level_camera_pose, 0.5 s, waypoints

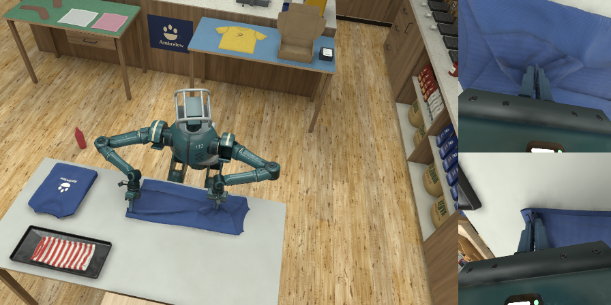R -435 1782 1096, -10 84 -54, 16 55 82, 4. L 51 1738 1111, -3 99 -12, -98 0 17, 6. Base. Camera 2618, 5 75 66, 100 -7 0
R391946524490584446516555582004 L513934528497599488402500517006 B500500500

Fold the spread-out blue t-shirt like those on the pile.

R391945524490584447516554582001 L511926519495597478401499517007
